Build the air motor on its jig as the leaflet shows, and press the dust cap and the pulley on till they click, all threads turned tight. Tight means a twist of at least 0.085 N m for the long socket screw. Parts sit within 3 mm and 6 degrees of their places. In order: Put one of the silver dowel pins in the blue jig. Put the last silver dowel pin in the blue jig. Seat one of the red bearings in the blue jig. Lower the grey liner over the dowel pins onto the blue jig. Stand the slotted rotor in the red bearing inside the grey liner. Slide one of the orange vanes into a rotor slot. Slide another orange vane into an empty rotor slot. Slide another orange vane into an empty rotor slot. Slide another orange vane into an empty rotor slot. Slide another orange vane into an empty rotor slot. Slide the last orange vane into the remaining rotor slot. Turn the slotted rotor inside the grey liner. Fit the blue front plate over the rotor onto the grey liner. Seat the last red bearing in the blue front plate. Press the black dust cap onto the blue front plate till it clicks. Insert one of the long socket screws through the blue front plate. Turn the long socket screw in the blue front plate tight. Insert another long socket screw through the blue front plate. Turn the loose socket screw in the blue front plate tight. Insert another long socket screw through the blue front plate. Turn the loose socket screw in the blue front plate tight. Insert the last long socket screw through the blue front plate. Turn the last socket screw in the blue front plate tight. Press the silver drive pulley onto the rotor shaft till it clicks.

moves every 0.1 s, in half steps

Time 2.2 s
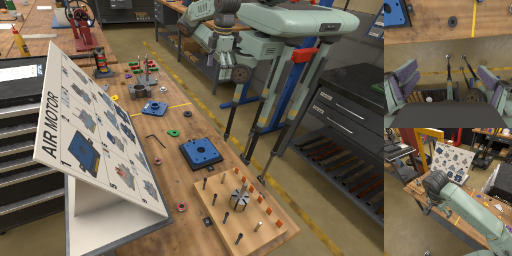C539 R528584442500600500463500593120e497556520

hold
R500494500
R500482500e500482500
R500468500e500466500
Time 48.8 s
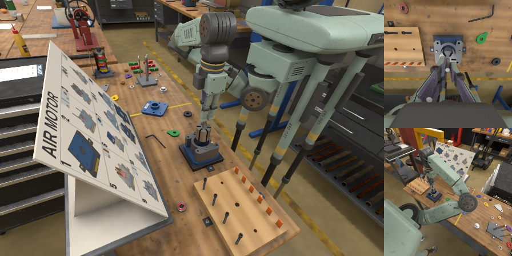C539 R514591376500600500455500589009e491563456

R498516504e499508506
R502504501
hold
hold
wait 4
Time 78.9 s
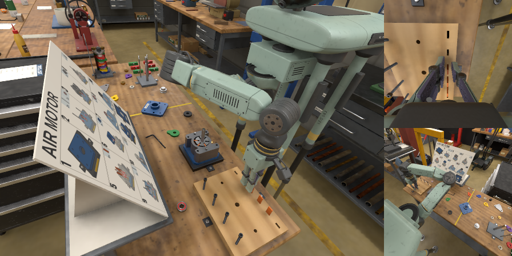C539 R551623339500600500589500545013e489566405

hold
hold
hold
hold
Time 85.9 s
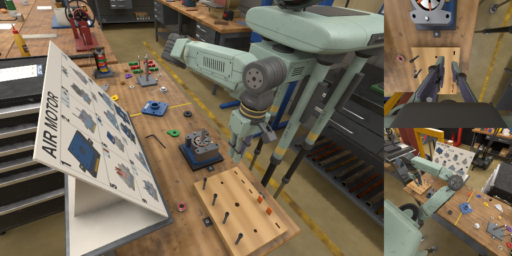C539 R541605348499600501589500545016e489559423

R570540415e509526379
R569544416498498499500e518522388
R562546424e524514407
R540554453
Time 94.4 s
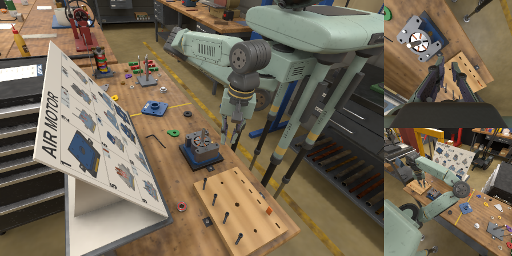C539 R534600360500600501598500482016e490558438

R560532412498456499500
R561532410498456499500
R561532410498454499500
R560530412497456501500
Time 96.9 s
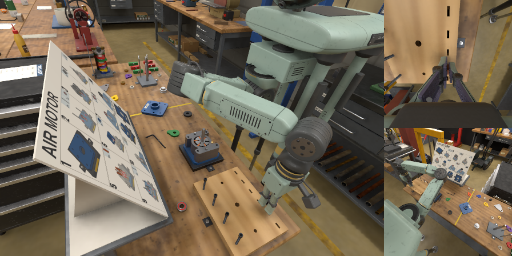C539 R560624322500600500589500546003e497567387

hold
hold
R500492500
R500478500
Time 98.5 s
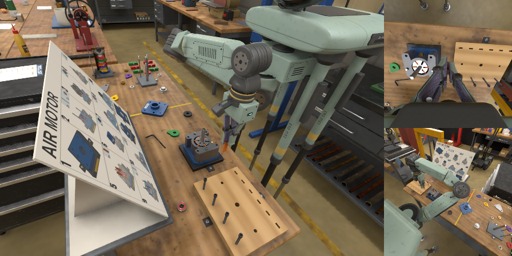C539 R533601364500600499542499409003e490559442

R451494580503588499500
R468518553503558499500
R483534525502530501500
R493532510
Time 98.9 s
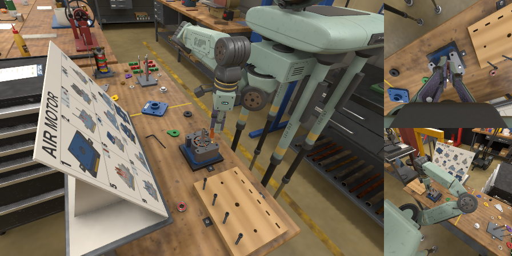C539 R525603376500600500497500400003e495558460

R498522504500504500500
hold
hold
hold
hold
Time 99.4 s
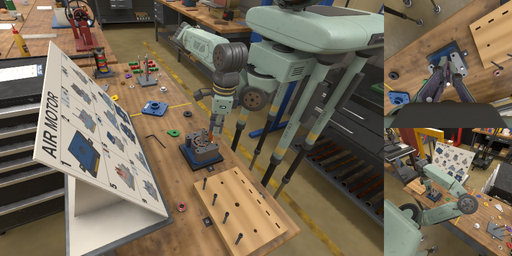C539 R525606376500600500495500400003e495559460

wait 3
R494502499
R487504500500502500500
R486506502498504499500
R488508501
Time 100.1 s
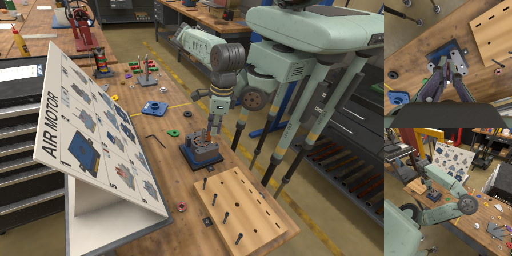C539 R523606376500600500494500400003e495560461

R496510500
R498510499
R500506500
hold
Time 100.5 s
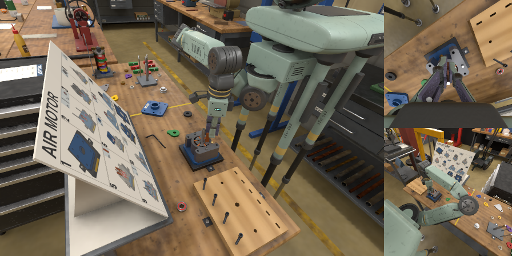C539 R522608376500600499494499400003e495561462

hold
R500508500
R500516500
R500524500
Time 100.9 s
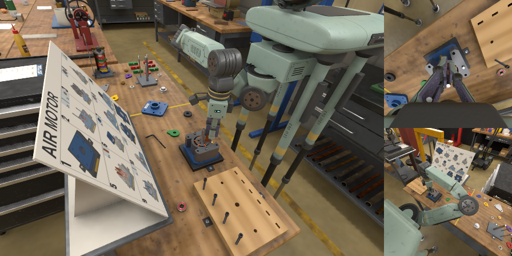C539 R522610376500600499494499400003e494561462

R500528500
R500524500
R500516500
hold
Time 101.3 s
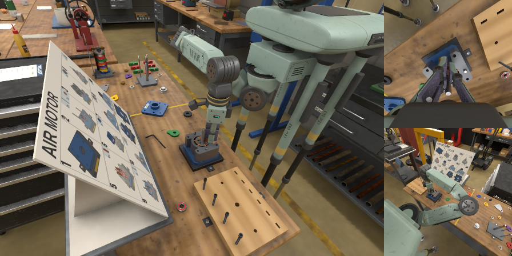C539 R522615376500600499494499400003e494563462

R500502500
hold
hold
R500500500500500500516
hold
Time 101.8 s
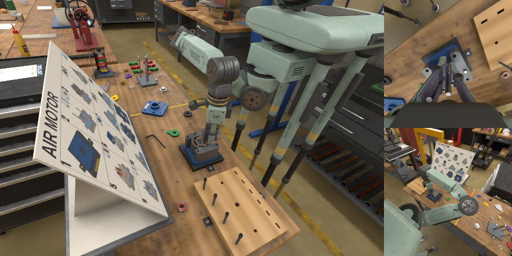C539 R522615376500600499494499400009e494563462

hold
hold
hold
hold
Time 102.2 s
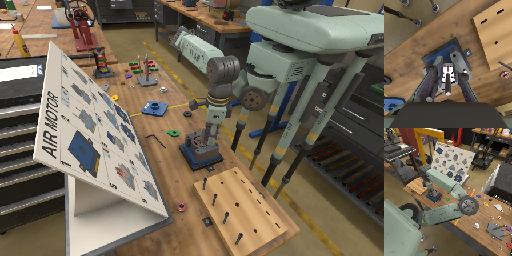C539 R522615376500600499494499400022e494563462

R502496501e496506498
R502486501
R491482500
R478484500
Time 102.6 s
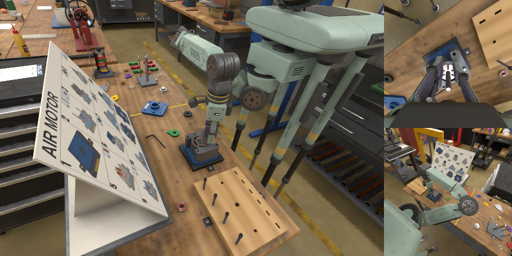C539 R521612376500600499494499400022e494563462

R469486499502500501500
R466486500
R472490501
R484494501
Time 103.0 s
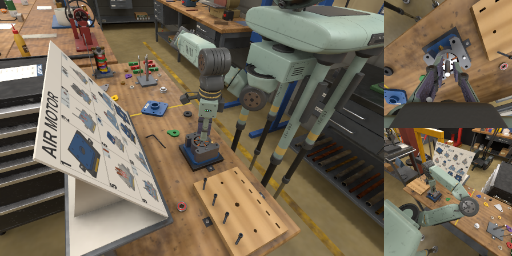C539 R515610376500600500494500400022e494563463

hold
hold
hold
R500500500500500500478
hold
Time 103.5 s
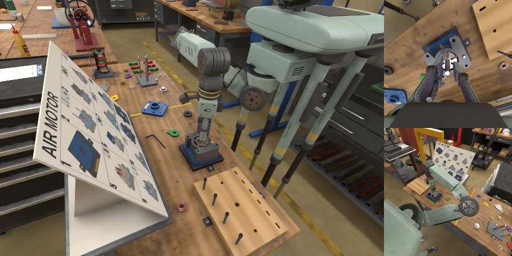C539 R515609376500600500494500400022e494563463

hold
hold
hold
hold
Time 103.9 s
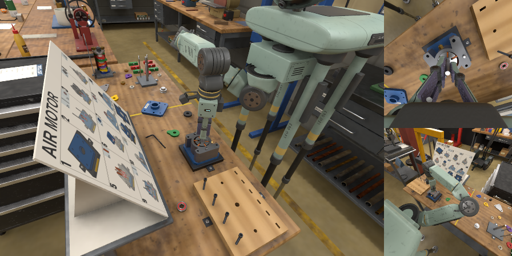C539 R515609376500600500494500400010e494563463

hold
hold
R501500498500494500500
R501500498500484500500
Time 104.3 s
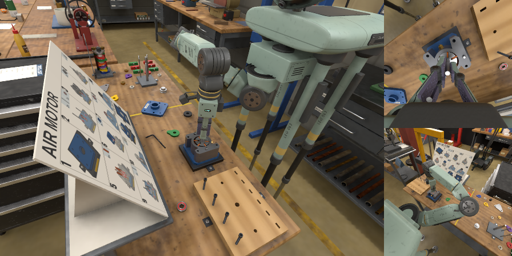C539 R515609376500600500497500400010e494563463

R500500500500460500500
R502500501500428500500
R502500501500406500500e481534488
R500500500500400500500e487524491
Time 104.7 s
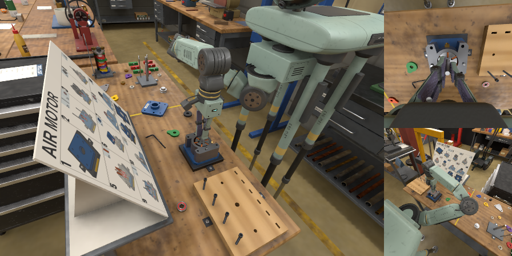C539 R515609376500600500549500413009e490569461

R500500500500398500500e496508500
R500500500500400500500e503496504
R500500500500398500500e499504502
R502500501500398500500e498504504
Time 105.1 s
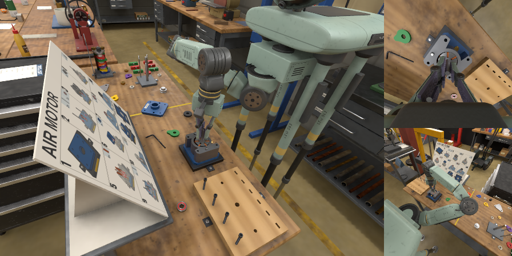C539 R515609376500600500595500468009e490571460

R502500501500398500500e503494504
R500500500500400500500e499502502
R500500500501398498500e498504504
R499500502501398498500e503496504
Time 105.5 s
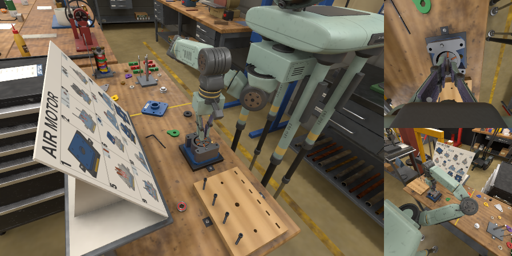C539 R515609377500600500592500540009e490571460

R499500502500398500500e499504502
R500500500500398500500e497506501
R500500500501396498500e502496501
R500500500501398498500e499500497
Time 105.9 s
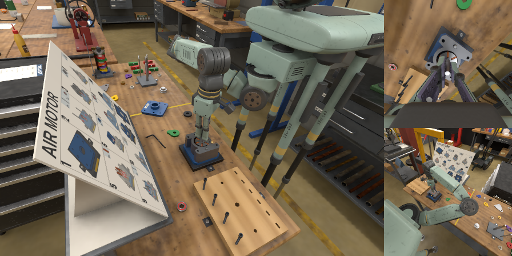C539 R515609377500600500542500591009e490570461

R500500500500396500500e499502497
R500500500500396500500e502496501
R500500500502398501500e497502496
R500500500502396501500e497502496
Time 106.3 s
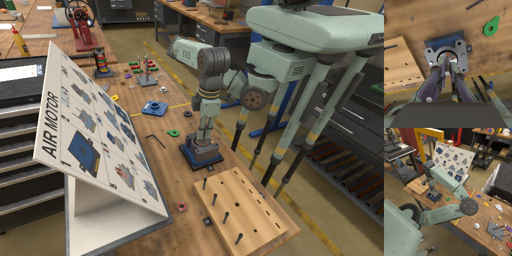C539 R515609377500600500470500595009e490571461

R500500500500396500500e504494497
R499500502502396501500e500498500
R500500500502418501500e499498497
R498500499500458500500
